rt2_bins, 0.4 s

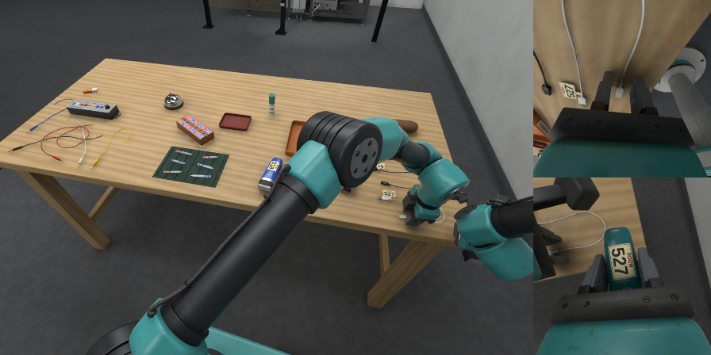R 560 -387 68, 73 -12 -67, 1 -98 18, 47. L 606 -261 18, 11 1 -99, -98 -17 -11, 30. Camera 44 23 718, 63 19 -76, 29 -96 0

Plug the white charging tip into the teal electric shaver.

0 128 128 128 128 128 128 171 128 128 125 128 128 128 255
